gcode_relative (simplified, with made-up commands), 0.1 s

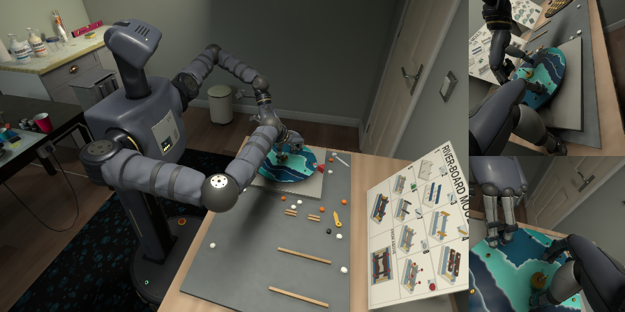R 516 194 77, 5 7 -100, 51 85 9, 63, tips 15 -3 124, 24 74 126, 6 74 125, -10 40 66, -22 40 59. L 401 299 63, 6 -8 -99, -52 85 -10, 96, tips 15 12 123, 24 -106 124, 6 -108 125, -10 -40 66, -21 -39 60. Base. Camera 609 -623 742, -28 72 -64, 95 32 -5

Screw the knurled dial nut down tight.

T1 G91 G1 X-2.2 Y-0.4 Z0.6 A0.1 B0.1 C3.6 S53.9
T1 M100 (thumb) 0.0 7.9 1.0
T1 M100 (index) 0.0 -3.6 -1.0
T1 M100 (middle) 0.0 -4.7 -1.0
T2 G91 G1 X0.0 Y0.0 Z0.0 A0.0 B0.0 C0.0 S89.9
